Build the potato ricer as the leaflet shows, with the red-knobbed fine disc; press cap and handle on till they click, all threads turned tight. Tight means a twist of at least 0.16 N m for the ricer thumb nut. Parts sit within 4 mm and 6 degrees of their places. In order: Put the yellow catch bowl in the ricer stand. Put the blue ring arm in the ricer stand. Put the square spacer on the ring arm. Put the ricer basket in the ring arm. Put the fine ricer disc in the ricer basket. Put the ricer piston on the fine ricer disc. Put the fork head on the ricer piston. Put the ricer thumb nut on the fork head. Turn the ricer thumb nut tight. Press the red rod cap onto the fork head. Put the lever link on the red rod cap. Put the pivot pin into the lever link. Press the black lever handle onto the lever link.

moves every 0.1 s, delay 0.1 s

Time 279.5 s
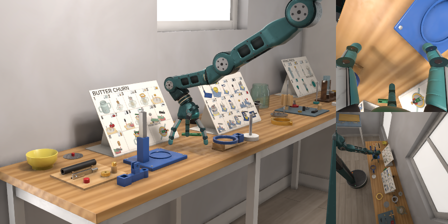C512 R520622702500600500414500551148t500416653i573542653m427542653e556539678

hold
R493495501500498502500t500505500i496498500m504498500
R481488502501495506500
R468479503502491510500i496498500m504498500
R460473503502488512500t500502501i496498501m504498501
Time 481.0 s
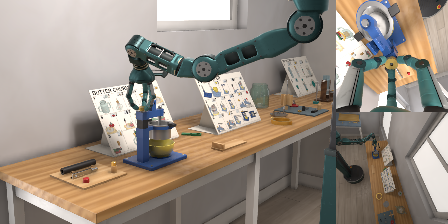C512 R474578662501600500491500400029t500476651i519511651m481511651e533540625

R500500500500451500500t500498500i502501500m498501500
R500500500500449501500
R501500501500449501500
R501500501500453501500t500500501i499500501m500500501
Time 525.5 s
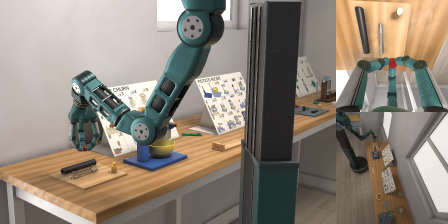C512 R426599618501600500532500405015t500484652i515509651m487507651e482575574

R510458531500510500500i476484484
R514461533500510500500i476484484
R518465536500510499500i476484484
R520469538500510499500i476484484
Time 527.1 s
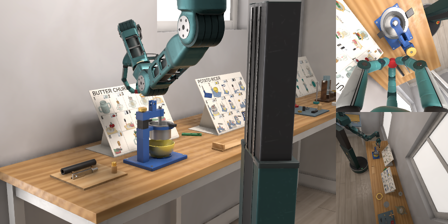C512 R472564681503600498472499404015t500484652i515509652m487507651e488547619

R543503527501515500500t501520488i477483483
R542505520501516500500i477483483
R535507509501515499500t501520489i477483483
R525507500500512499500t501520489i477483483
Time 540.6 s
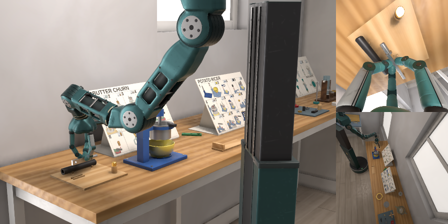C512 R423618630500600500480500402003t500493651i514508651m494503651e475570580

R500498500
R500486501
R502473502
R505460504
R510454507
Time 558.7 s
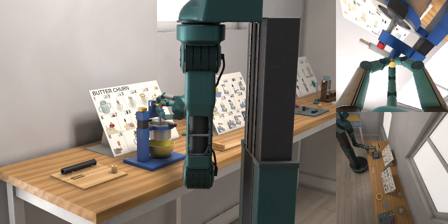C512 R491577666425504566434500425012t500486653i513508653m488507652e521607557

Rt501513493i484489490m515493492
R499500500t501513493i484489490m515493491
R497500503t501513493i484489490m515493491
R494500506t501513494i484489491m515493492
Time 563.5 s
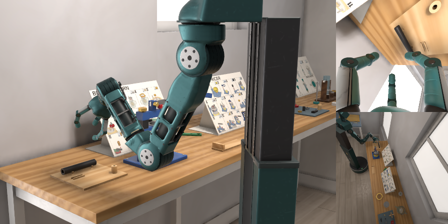C512 R425597641456584532470520407068t500457652i537521652m464521652e484595579

R479532507486498480500
R480533507486498481500
R481533508487498481500
R484531508488498483500
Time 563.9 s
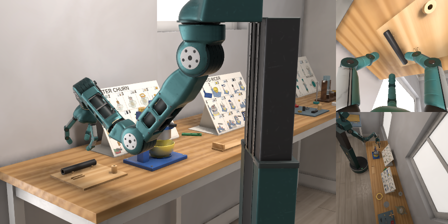C512 R417611643482598512477508403068t500457652i537521652m464521652e471583587

R488525506491499487500
R493517504494499491500
R497508501
hold
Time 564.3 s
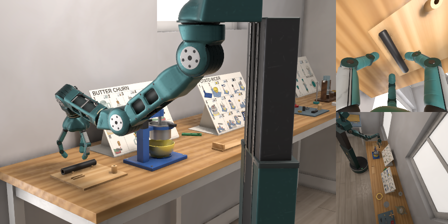C512 R413620645501600500480500402068t500457652i537521652m464521652e463573592

hold
R500500500
R500505500
R499514500
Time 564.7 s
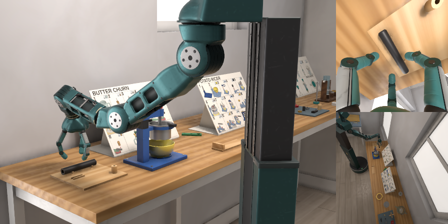C512 R413621645500600500480500402068t500457652i537521652m464521652e464573591

R499522500500501500500
R499523500
R500518500
R500510500
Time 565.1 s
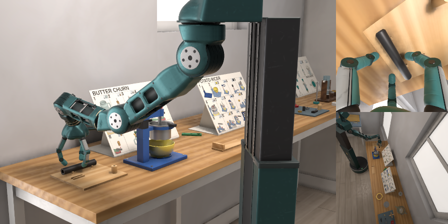C512 R413629645500600500479500402068t500457652i537521652m464521652e464574591

hold
hold
Rt500504500i496498500m504498500
hold
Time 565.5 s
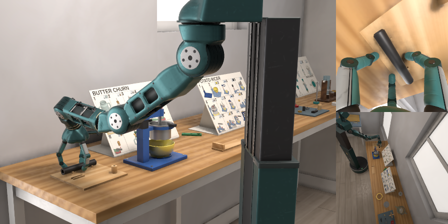C512 R413631645500600500479500402067t500458652i536521652m464521652e464574591

Rt500505500i496498500m504498500
Rt500505500i496498500m504498500
Ri496498500m504498500
Rt500504500i496498500m504498500
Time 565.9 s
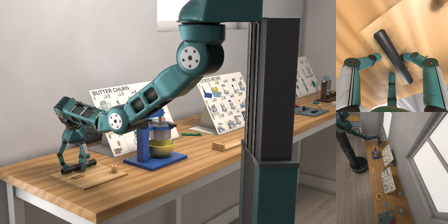C512 R413631645500600500479500402055t500464652i531518652m469518652e464574591

Rt500504500i496498500m504498500
Rt500504500i496498500m504498500
Rt500504500i501500500m504498500
Rt500504500m504498500
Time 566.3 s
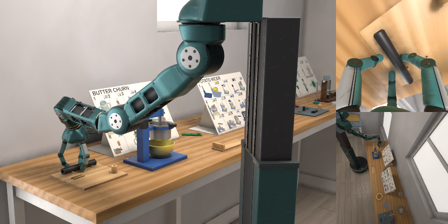C512 R413631645500600500479500402047t500469652i529517652m473515652e464574591

Rt500504500m504498500
Rt500504500m504498500
Rt500504500m504498500
Rt500504500m504498500
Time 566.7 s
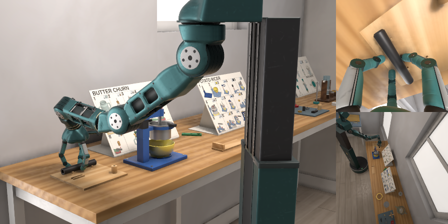C512 R413631645500600500479500402041t500474652i530517652m478513652e464574591

Rt500504500m504498500
Rt500504500m504498500
Rt500504500m504498500
Rt500504500m504498500
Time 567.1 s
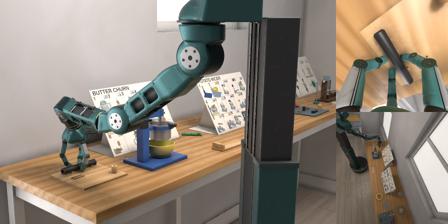C512 R413631645500600500479500402034t500479652i530517652m482510652e464574591

Rt500504500m504498500
Rt500504500m504498500
Rt500504500m504498500
Rt500504500m504498500
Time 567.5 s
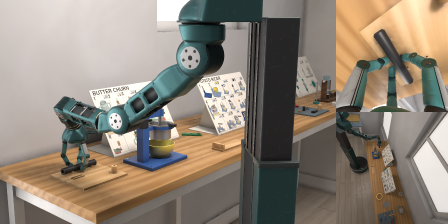C512 R413631645500600500479500402028t500484652i530517652m487508652e464574591

Rt500504500m504497500
Rt500504500m504497500
Rt500504500m505497500
Rt500504500m505497500
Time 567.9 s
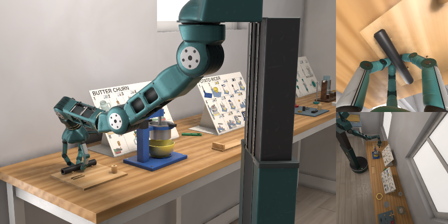C512 R413631645500600500479500402021t500489652i531518652m491505653e464574591

Rt500504500m505497499
Rt500505500m500500499
Rt500503500m502499499
Rt500507496i490494497m512493493
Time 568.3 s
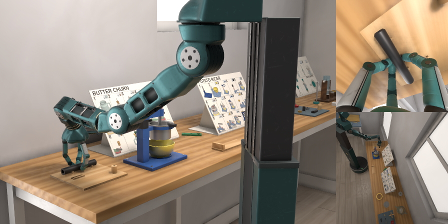C512 R413631645500600500479500402019t500492653i531518652m492505653e464574591

Rt500515490i479488492m522487485
Rt500520486i473484487m527484478
R500496500t500515491i479488492m521488485
R500489500i479488491m521488485
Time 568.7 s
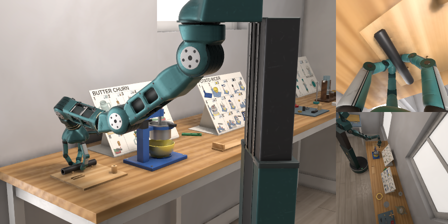C512 R413630645500600500479500402014t500494651i529516652m495503652e464574591

R500481500
R500477500
R500477500t500517490i477486490m524486482
R500480500t500519488i474485487m526485479
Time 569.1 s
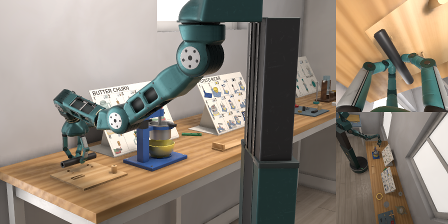C512 R413622645500600500479500402014t500493651i529516652m495503652e464573591

R500486499t500521486i471483485m528484476
R500493500
R500498500
hold
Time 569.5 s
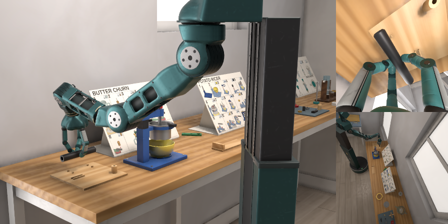C512 R413618645500600500479500402013t500494651i528516652m495503652e463573592

hold
R496489509500500501500
R493477518501500501500
R493466529
R498463536501500501500
